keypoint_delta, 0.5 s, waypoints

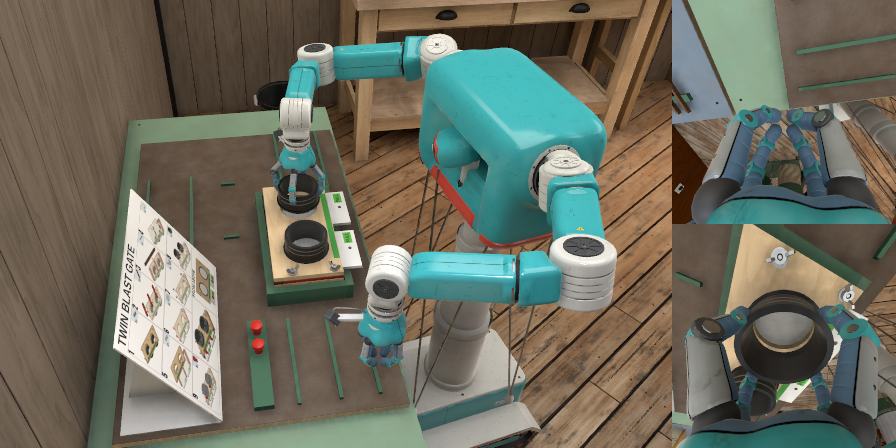R -72 989 1244, 0 100 0, 98 0 -19, 91, tips 0 -53 123, 53 0 123, 0 52 123, -52 0 123. L 98 946 705, -1 100 -1, -72 0 69, 12, tips 0 13 123, 13 0 123, 0 -13 123, -13 0 123. Base. Camera 1135, 1 67 75, 100 -2 0

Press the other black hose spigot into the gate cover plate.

R501505498512499500484501505t500544487i439500473m500440473r560500473 L500500500497500503503500497t500500500i500500500m500500500r500500500
